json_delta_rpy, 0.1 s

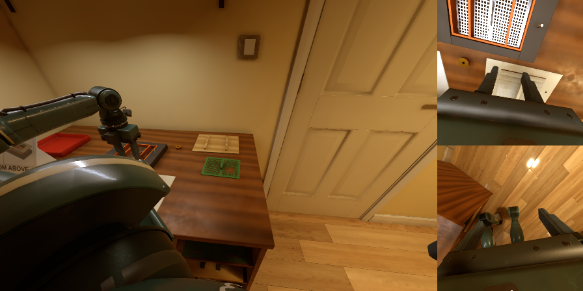R 384 -162 167, 0 0 -100, 0 -100 0, 110. L 161 591 83, 0 1 -100, 59 -81 -1, 48. Base. Head 45 34. Camera 92 63 414, 59 58 -56, 71 -71 0

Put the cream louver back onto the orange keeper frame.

{"left": {"position": {"x": -7.7, "y": -19.7, "z": -0.1}, "grip": 0.22}}
